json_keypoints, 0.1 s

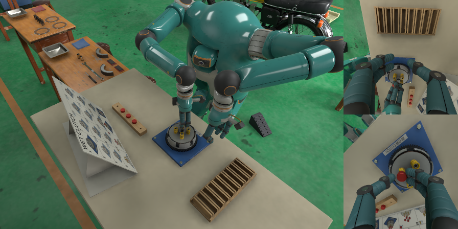R 401 158 106, 0 -1 -100, 53 85 0, 23, tips 0 -20 145, 12 19 147, -12 20 147. L 427 348 205, -1 1 -100, 100 -1 -1, 27, tips 0 23 145, 12 -22 146, -12 -22 146. Base. Camera 882 630 848, -46 -52 -72, -76 65 1
{"right": {"points": [400.9, 158.4, 226.5, 390.0, 139.4, 106.6, 412.4, 175.7, 106.4], "thumb": [0.0, -20.4, 145.3], "index": [11.5, 19.0, 146.6], "middle": [-11.5, 19.5, 146.8]}, "left": {"points": [428.1, 346.5, 324.5, 451.0, 347.5, 204.4, 403.6, 347.8, 204.7], "thumb": [0.0, 22.7, 145.4], "index": [11.5, -21.9, 146.2], "middle": [-11.5, -21.7, 146.2]}, "base": [0.0, 0.0, 0.000]}

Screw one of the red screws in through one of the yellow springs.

{"right": {"points": [402.8, 158.5, 227.0, 401.9, 136.1, 107.2, 403.2, 178.7, 106.8], "thumb": [0.0, -19.9, 145.2], "index": [11.5, 19.0, 146.5], "middle": [-11.5, 19.6, 146.8]}, "left": {"points": [428.0, 346.4, 324.7, 451.0, 347.4, 204.5, 403.4, 347.7, 204.8], "thumb": [0.0, 23.6, 145.0], "index": [11.5, -22.5, 146.2], "middle": [-11.5, -21.3, 146.1]}, "base": [0.1, 0.0, 0.000]}
